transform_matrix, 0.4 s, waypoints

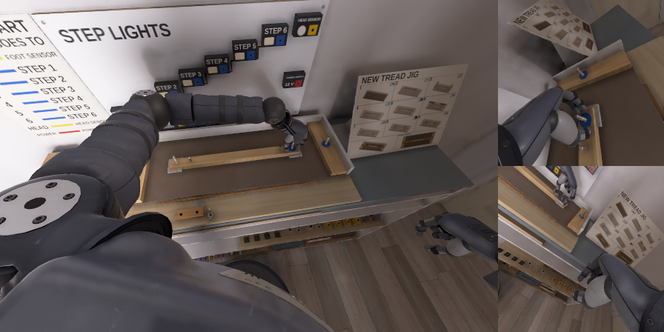R 397 -314 993, 0 0 -100, 84 55 0, 8, tips 15 30 125, 15 63 126, 6 43 74, -10 40 66, -21 39 59. L 588 81 939, 0 0 -100, -82 57 0, 32, tips 15 -23 124, 24 -69 125, 6 -70 125, -10 -43 56, -22 -42 51. Base. Head 26 56. Camera 114 31 1469, 50 25 -83, 44 -90 0
right matrix: -0.547 0.837 0.001 0.397 0.837 0.547 0.000 -0.314 0.000 0.001 -1.000 0.993; gripper: 0.008; thumb: 0.015 0.030 0.125; index: 0.015 0.063 0.126; middle: 0.006 0.043 0.074; ring: -0.010 0.040 0.066; little: -0.021 0.039 0.059
left matrix: -0.573 -0.820 0.001 0.588 -0.820 0.573 0.000 0.081 0.000 -0.001 -1.000 0.939; gripper: 0.032; thumb: 0.015 -0.023 0.124; index: 0.024 -0.069 0.125; middle: 0.006 -0.070 0.125; ring: -0.010 -0.043 0.056; little: -0.022 -0.042 0.051
base: 0.000 0.000 0.000
head: 0.455 0.977

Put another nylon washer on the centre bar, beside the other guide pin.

right matrix: -0.545 0.838 0.002 0.397 0.838 0.545 -0.001 -0.313 -0.001 0.001 -1.000 0.993; index: 0.015 0.064 0.126; ring: -0.010 0.040 0.065; little: -0.021 0.040 0.059
left matrix: -0.573 -0.820 0.001 0.588 -0.820 0.573 0.000 0.081 -0.001 -0.001 -1.000 0.939; gripper: 0.042; thumb: 0.015 -0.018 0.124; index: 0.024 -0.076 0.125; middle: 0.006 -0.075 0.125; ring: -0.010 -0.041 0.063; little: -0.022 -0.039 0.056
head: 0.452 0.978
